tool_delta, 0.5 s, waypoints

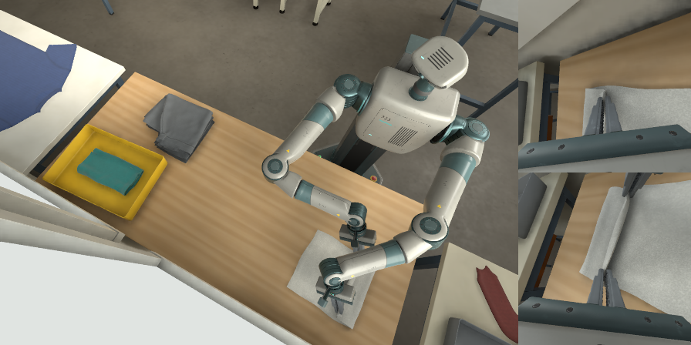R 437 1155 98, 28 82 -51, -83 47 30, 7. L 329 1154 -96, 28 82 -51, -83 47 29, 6. Base. Camera 1986, 1 92 38, 100 -1 0

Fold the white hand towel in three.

R501500500500500500519 L501500500500500500520 B500499500
